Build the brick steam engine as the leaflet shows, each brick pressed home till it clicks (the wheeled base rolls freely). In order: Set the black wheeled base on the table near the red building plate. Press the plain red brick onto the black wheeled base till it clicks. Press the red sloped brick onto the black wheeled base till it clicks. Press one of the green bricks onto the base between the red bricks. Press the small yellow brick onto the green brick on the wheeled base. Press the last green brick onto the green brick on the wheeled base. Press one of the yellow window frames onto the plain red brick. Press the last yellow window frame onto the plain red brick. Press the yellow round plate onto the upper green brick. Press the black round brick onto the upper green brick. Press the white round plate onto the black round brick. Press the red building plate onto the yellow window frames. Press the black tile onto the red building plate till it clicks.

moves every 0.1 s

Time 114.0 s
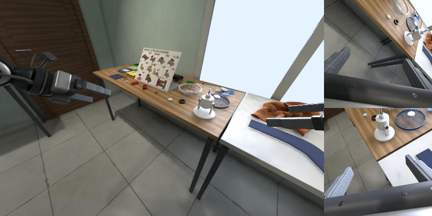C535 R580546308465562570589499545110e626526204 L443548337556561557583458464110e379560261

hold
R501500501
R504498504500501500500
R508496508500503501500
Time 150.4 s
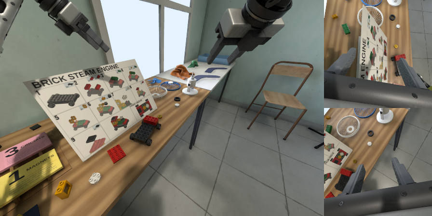C535 R544518340494577564600500509056e604504270 L441513366545579541567499426088e401520295

L447500501500506501500
L447506497500506501500
L449513494500505501500
L452519491500506501500
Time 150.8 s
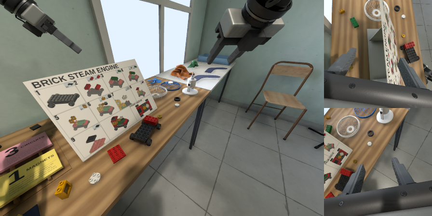C535 R544518340494577564600500509056e604504270 L418515365548579537561500421088e396519291

L456527489499506501500
L461533488499506501500
L466539488500506501500
L472544488500506501500
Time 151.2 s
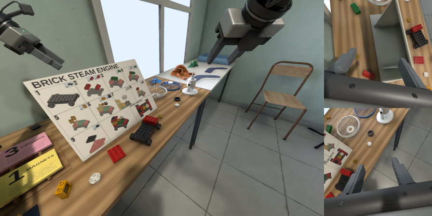C535 R544518340494577564600500509056e604504270 L400528360551580532553500415088e389525286

L477547488500506501500
L481549489499506501500
L485550491499506500500
L489552493500506500500
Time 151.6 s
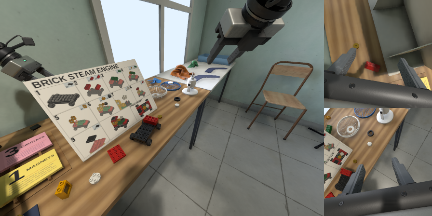C535 R544518340494577564600500509056e604504270 L392550356553581526545500411088e383535278

L492552494500505501500
L494551495499505501500
L496547496499505501500
L497542497500505501500
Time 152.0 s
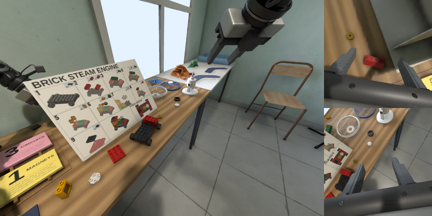C535 R544518340494577564600500509056e604504270 L389572353554582522538500407088e380542274

L499536498500504501500
L500530499500503500500
L500518500500502500500
hold
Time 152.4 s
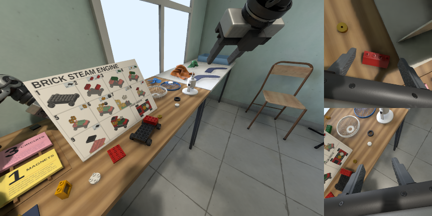C535 R544518340494577564600500509056e604504270 L389584353554582519533500406088e381546274

hold
L500499500
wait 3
L500499501
hold
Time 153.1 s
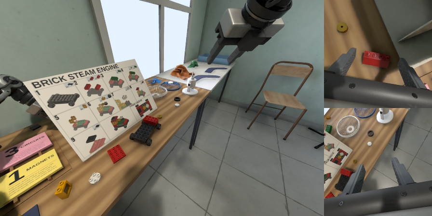C535 R544518340494577564600500509056e604504270 L388584353554582519533500406088e381546274

hold
hold
L500507500
L501514499
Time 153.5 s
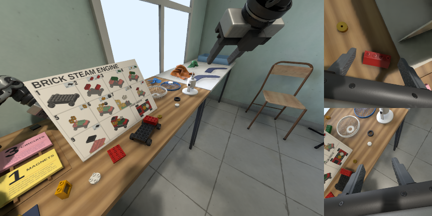C535 R544518340494577564600500509056e604504270 L389586353554582519533500406088e381546274

L501517499
L500516500
L500513500
L500510500
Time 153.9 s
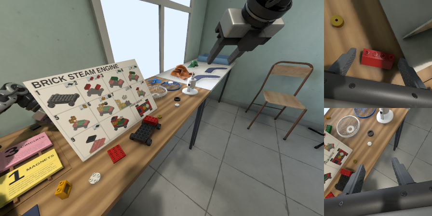C535 R544518340494577564600500509056e604504270 L389592353554582519533500406088e381548274

L500505500
hold
hold
L499500500500500500464
hold
